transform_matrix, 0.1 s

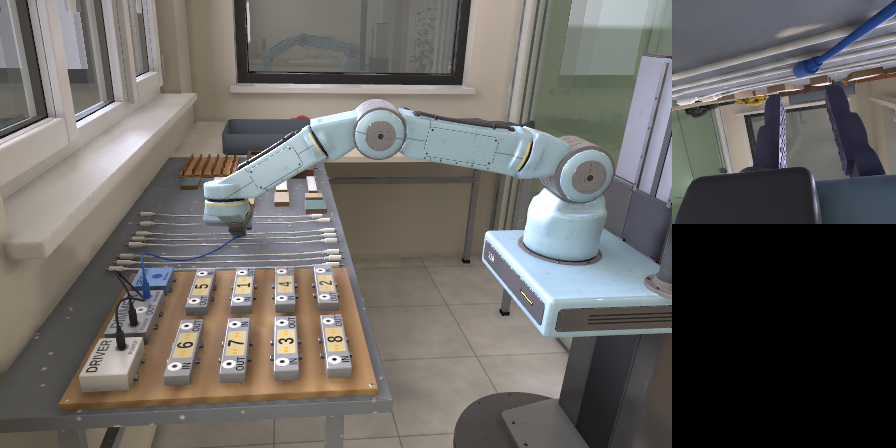R 728 -190 36, -13 -77 -62, 99 -16 0, 29. Camera 641 968 500, -10 -92 -37, -99 10 2
matrix: 0.099 0.986 -0.132 0.728 0.615 -0.164 -0.771 -0.190 -0.782 -0.005 -0.623 0.036; gripper: 0.029

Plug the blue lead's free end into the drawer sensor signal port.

matrix: 0.092 0.989 -0.120 0.731 0.628 -0.151 -0.763 -0.193 -0.773 -0.005 -0.635 0.021
